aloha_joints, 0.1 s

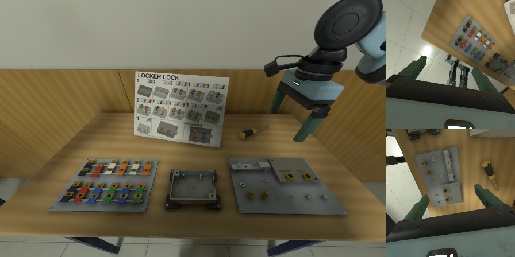R joints 141 48 -90 100 108 -104 -37, 490 -252 231, 0 0 -100, 100 4 0, 110. L joints 53 114 1 105 126 -102 36, 340 479 301, 7 -14 -99, 32 -93 16, 110. Torso joints 381. Base. Head 0 40. Camera 208 0 443, 77 0 -64, 0 -100 0
[0.923, 1.989, 0.012, 1.833, 2.206, -1.777, 0.621, 1.00, 2.468, 0.830, -1.565, 1.750, 1.888, -1.813, -0.653, 1.00, 0.381, 0.000, 0.000, 0.000, 0.001, 0.699]

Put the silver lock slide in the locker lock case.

[1.055, 1.927, -0.123, 1.856, 2.179, -1.788, 0.644, 1.00, 2.469, 0.830, -1.565, 1.750, 1.888, -1.813, -0.654, 1.00, 0.381, 0.000, 0.000, 0.000, 0.002, 0.699]
